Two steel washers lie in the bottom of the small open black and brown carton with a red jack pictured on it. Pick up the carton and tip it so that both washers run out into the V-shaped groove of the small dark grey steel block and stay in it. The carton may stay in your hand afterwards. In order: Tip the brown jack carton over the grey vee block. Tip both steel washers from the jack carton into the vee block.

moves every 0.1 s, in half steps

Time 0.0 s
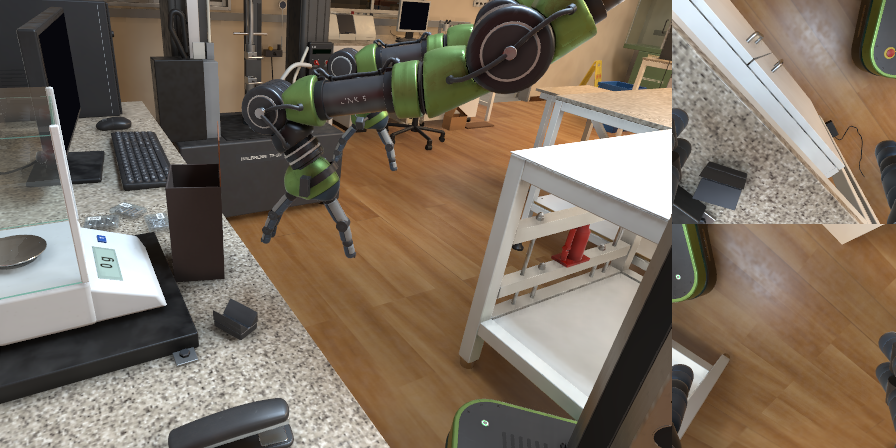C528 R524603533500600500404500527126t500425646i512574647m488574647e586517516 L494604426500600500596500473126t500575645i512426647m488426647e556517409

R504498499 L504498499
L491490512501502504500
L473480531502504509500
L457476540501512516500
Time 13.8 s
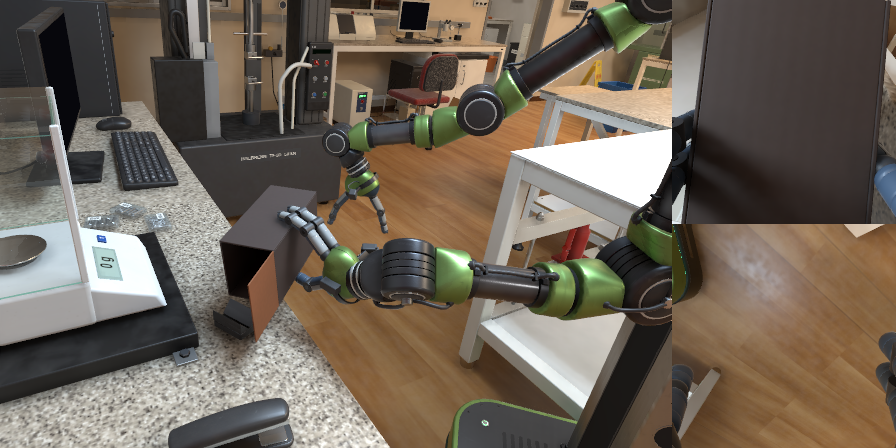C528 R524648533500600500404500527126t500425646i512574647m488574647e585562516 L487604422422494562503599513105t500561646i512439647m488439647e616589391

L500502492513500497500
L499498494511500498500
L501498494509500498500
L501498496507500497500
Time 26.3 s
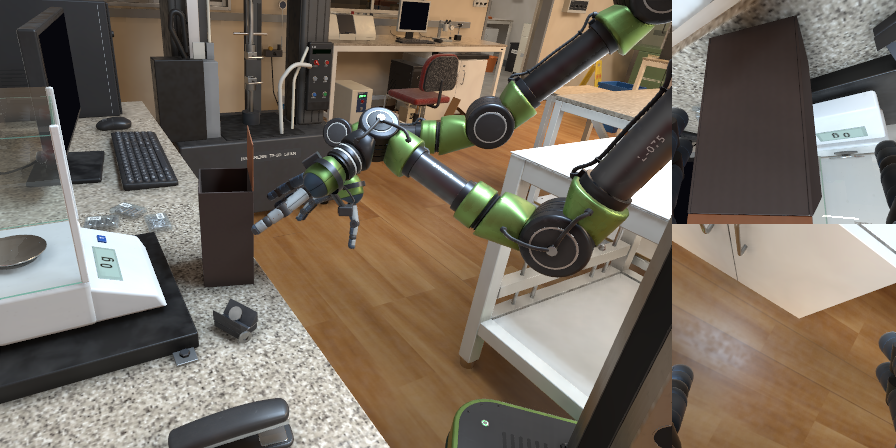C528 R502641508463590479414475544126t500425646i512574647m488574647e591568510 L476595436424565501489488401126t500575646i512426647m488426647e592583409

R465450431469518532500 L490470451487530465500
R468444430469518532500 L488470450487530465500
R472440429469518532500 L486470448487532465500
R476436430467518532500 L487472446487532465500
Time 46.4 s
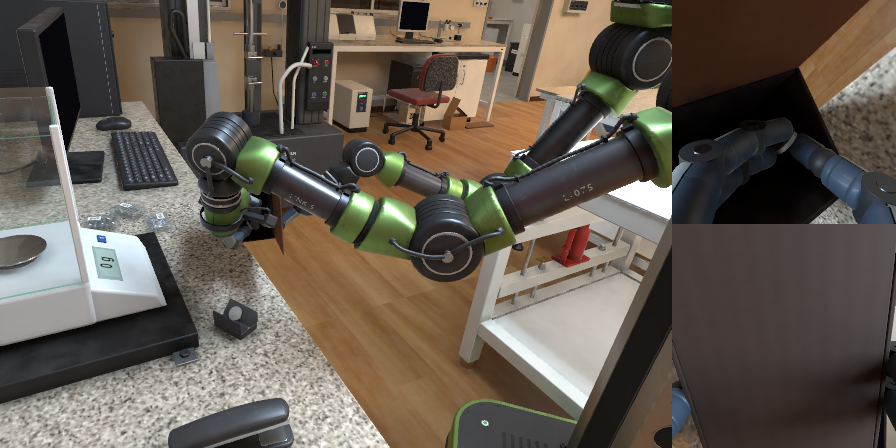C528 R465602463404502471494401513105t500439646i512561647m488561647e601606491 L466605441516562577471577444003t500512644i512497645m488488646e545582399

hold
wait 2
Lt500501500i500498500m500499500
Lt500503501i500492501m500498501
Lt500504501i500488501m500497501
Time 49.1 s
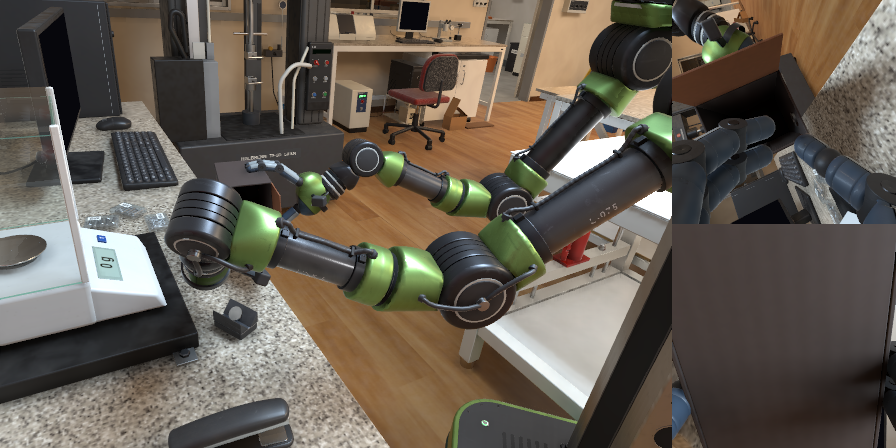C528 R465602463404502471494401513105t500439646i512561647m488561647e601606492 L466600415511535593462588472014t500516645i512485646m488485647e549587380

L503494474500494502500
R504498499 L503488446499490504500
R508496491500504500500 L505482407499484506500
R516494481502510500500 L506476385498480508500
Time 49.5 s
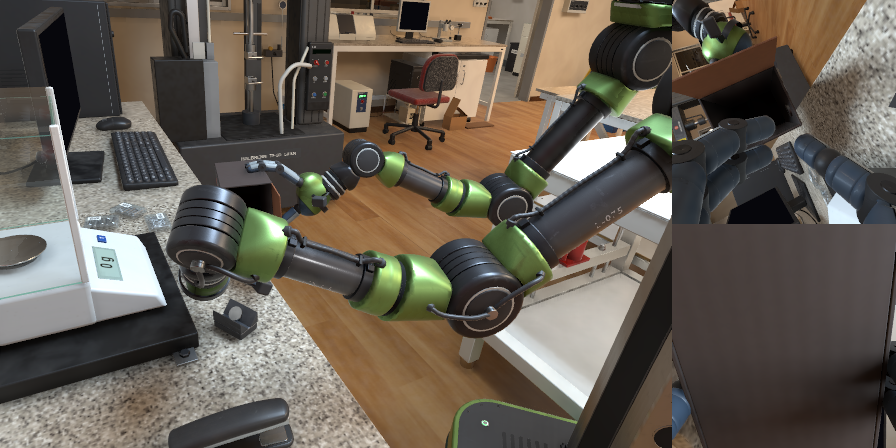C528 R466602462404502472494401513105t500439646i512561647m488561647e601606491 L466599405505535593462587469014t500516645i512485646m488485647e551588377

R528492463502520500500 L507474369496476507500
R540490447502528500500 L508472363496474509500
R546490434502534500500 L510472363496474509500
R548490428502536500500 L512472364496474509500
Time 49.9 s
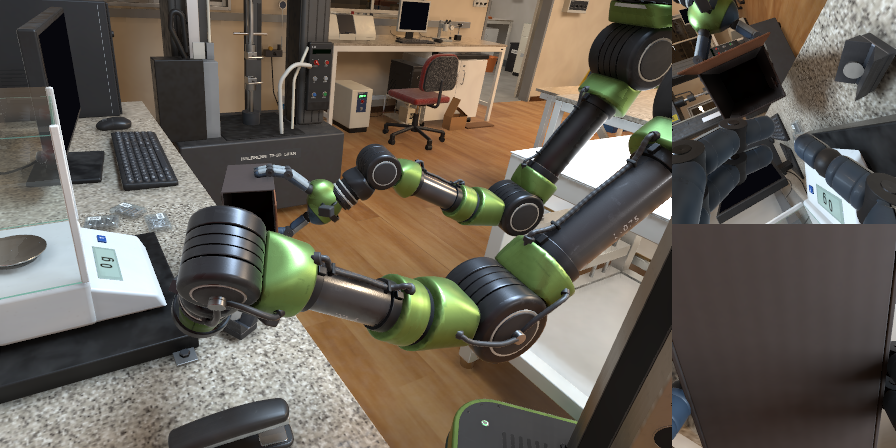C528 R472601454401503487496401512105t500439646i512561647m488561647e605607486 L466595383489537592463585462014t500516645i512485646m488485647e554589368

R548492426502536502500 L512472364496474509500
R548494426502536502500 L512472364496474509500
R548496424504536501500 L514470364496474509500
R547496422504536501500 L516470366496474509500
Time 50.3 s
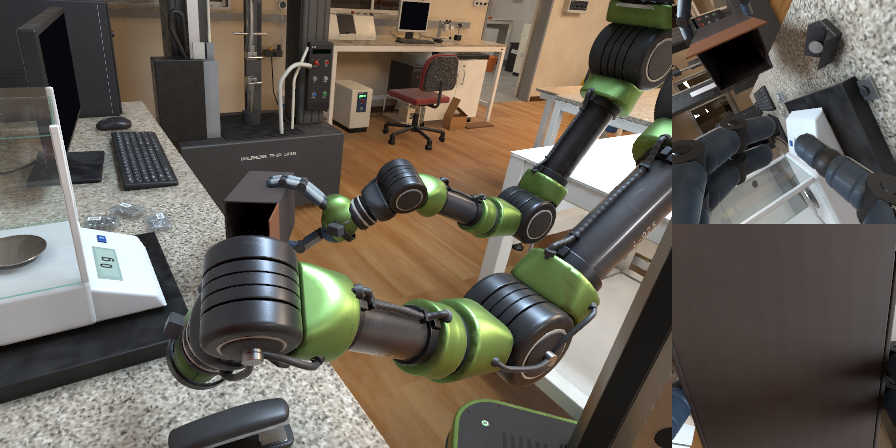C528 R479600442400502508499401511105t500439646i512561647m488561647e608607478 L467591360474538589465582455014t500516645i512485646m488485647e558588358

R545500420504536501500 L516470366496474511500
R545500422502534500500 L517470369496474511500
R538500434502530500500 L515474387496476509500
R529500451502522500500 L513480411497480505500
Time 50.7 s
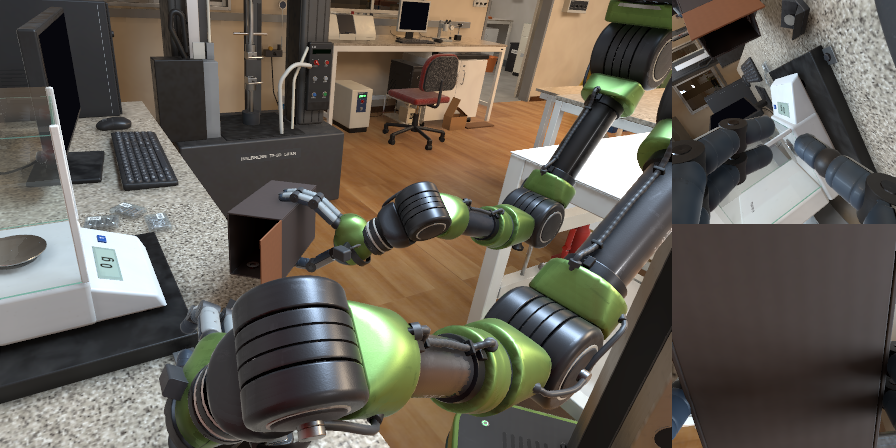C528 R486600430403502526501400509105t500439646i512561647m488561647e607604468 L469586339459538583467579448014t500516645i512485646m488485647e561586349

R518500473 L509486449
R508498489500506500500 L505492477
L503494495500498502500
hold
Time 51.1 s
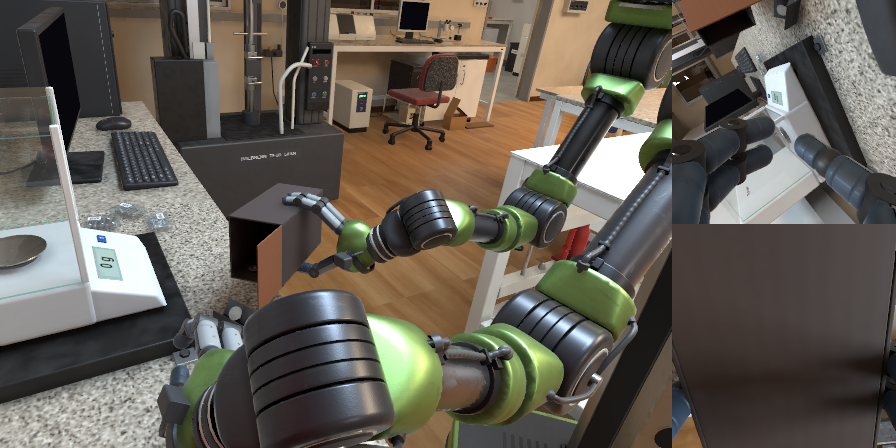C528 R487601427405502530501400509105t500439646i512561647m488561647e607602464 L470585334456538581468578446014t500516645i512485646m488485647e562585347

hold
hold
R502500492506500499500
R499504485511500496500
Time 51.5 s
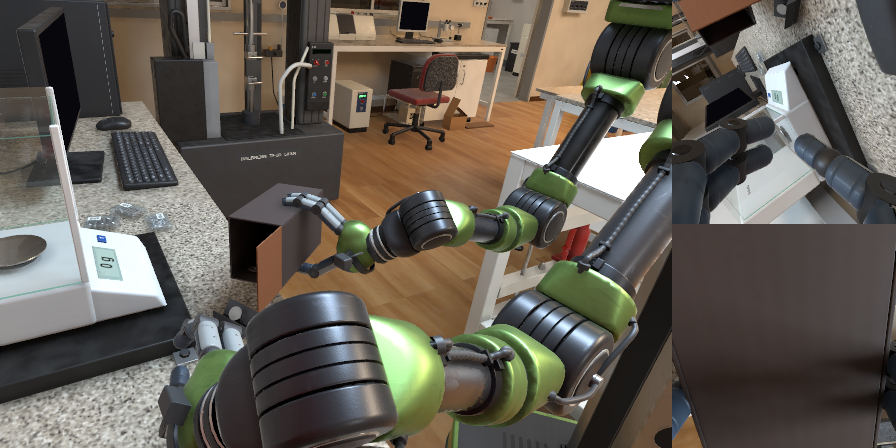C528 R487601427405502530501400507105t500439646i512561647m488561647e607602464 L470585334456538581468578446014t500516645i512485646m488485647e562585347

R498508479517500495500
R496508479520500494500
R497510483522500492500
R497508485522500492500
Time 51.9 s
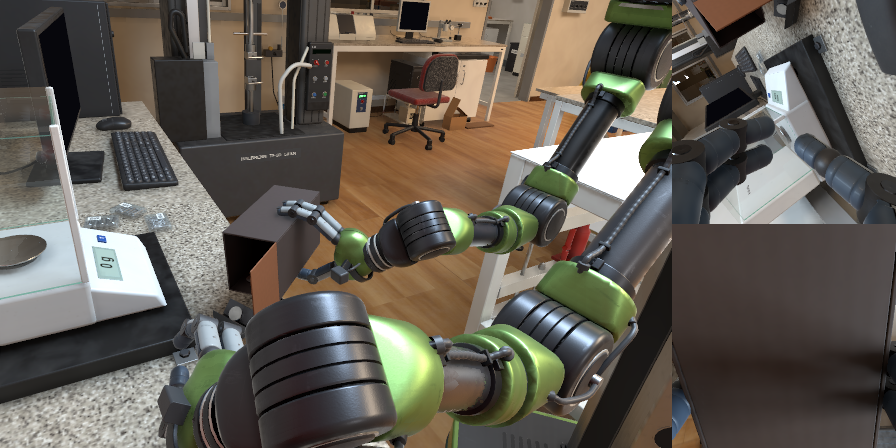C528 R486603423405502530497400496105t500439646i512561647m488561647e605599461 L470585334456538581468578447014t500516645i512485646m488485647e562585347

R499506487520498494500
R500506490517500495500
R500502492515500495500
R499502494513500495500
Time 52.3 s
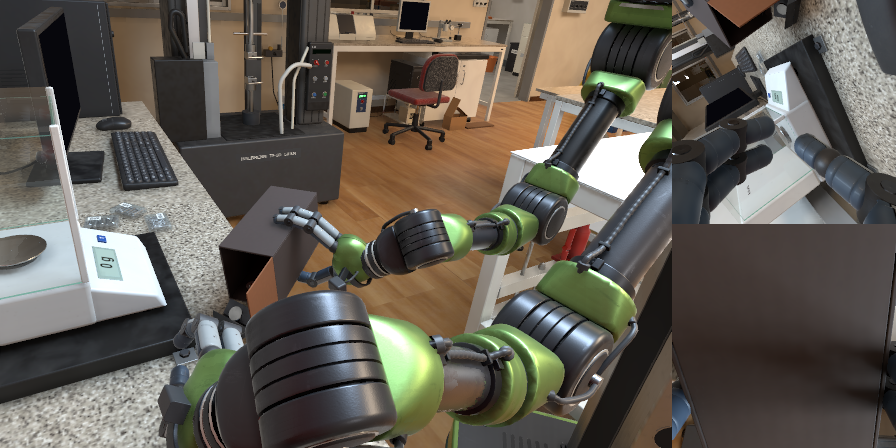C528 R485604421405502530494401486105t500439646i512561647m488561647e603597458 L470585334456538581468578447014t500516645i512485646m488485647e562585347

R499498494509500496500
R501496496507500495500
R501494496507500497500
R500494498507500497500
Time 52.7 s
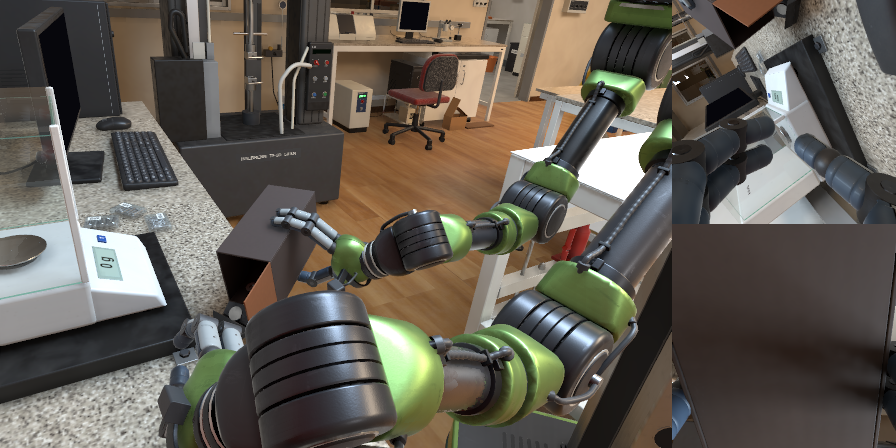C528 R485604420405503530491402481105t500439646i512561647m488561647e602595457 L470585334456538581468578447014t500516645i512485646m488485647e562585347

R500494498
R500494498504500499500
R502494498
R502494500504500499500
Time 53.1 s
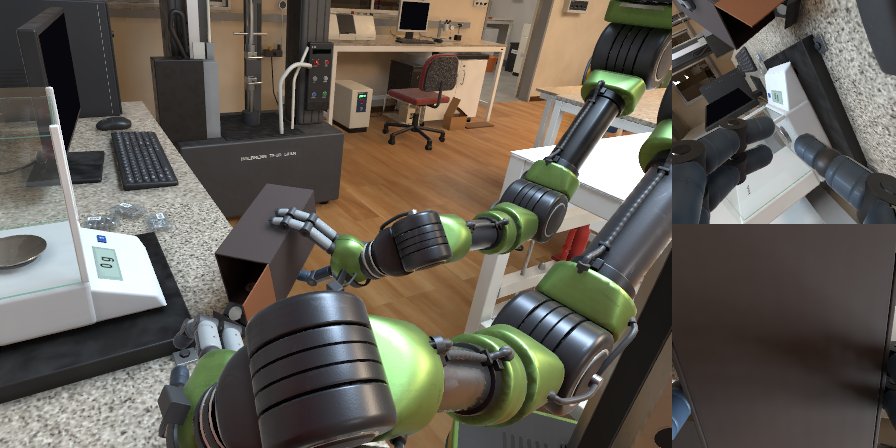C528 R485603420405503530491403479105t500439646i512561647m488561647e601594456 L470585334456538581468578447014t500516645i512485646m488485647e562585347

R502494500
R500494498505500497500
R500494498i500492502
R500494498503500496500
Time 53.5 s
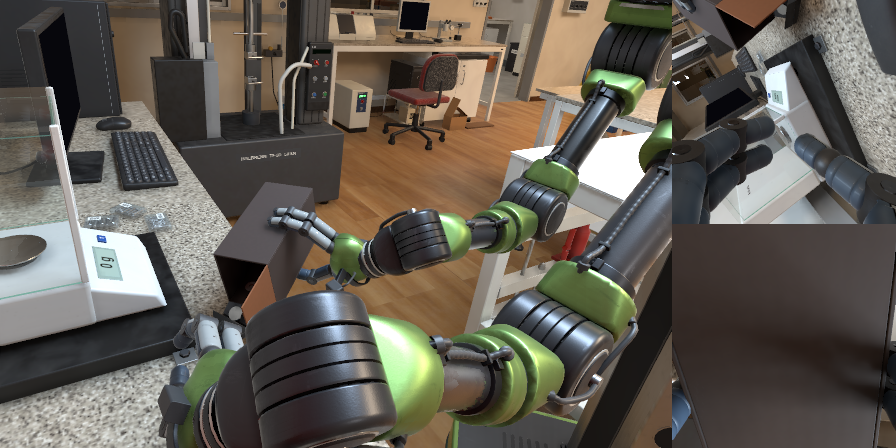C528 R484603419405503530489403477105t500439646i512561647m488561647e601594455 L470585334456538581468578447014t500516645i512485646m488485647e562585347

R502494498502502498500
R502494498504502499500
R502494498504500499500
R500494498504500499500
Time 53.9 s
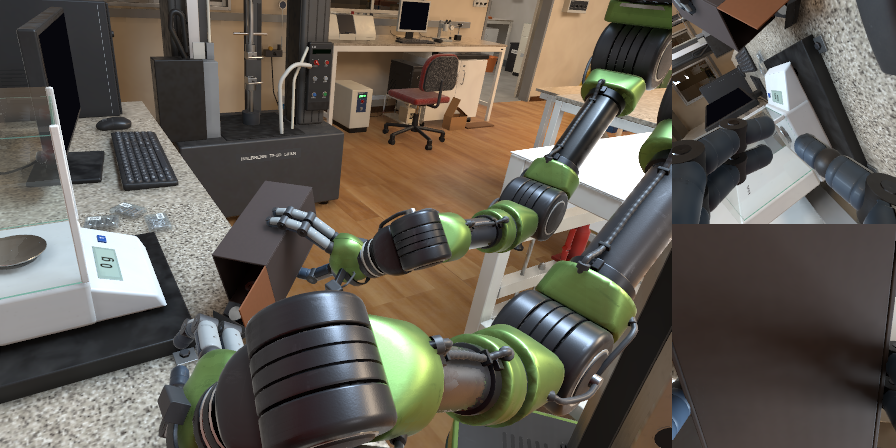C528 R484602419405504531488404475105t500439646i512561647m488561647e600593454 L470585334456538581468578447014t500516645i512485646m488485647e562585347

R500494498502500498500
R500494498502500498500
R502494498505500497500
R502494498
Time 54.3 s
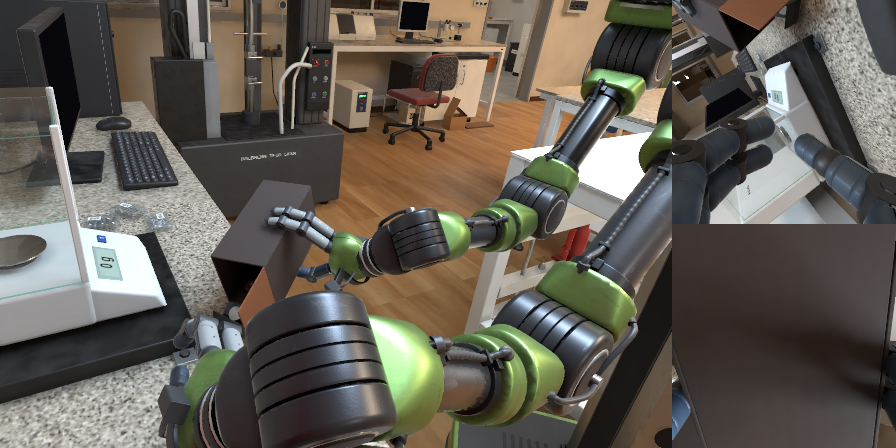C528 R484602418405504531487405473105t500439646i512561647m488561647e599592454 L470585334456538581468578447014t500516645i512485646m488485647e562585347

R502494498504500499500
R502496498504500499500
R502496498
R502496498504500499500
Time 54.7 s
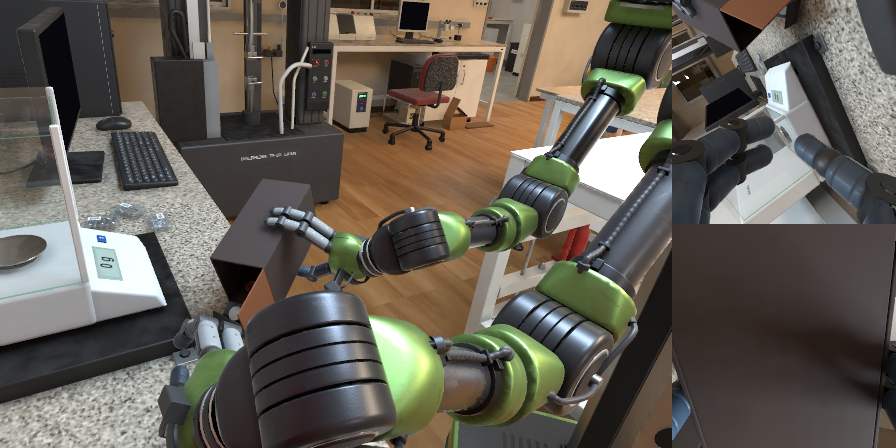C528 R484601418405504531486406470105t500439646i512561647m488561647e599591453 L470585334456538581468578447014t500516645i512485646m488485647e562585347

R502494498
R500494498504500499500
hold
R500494498504500499500
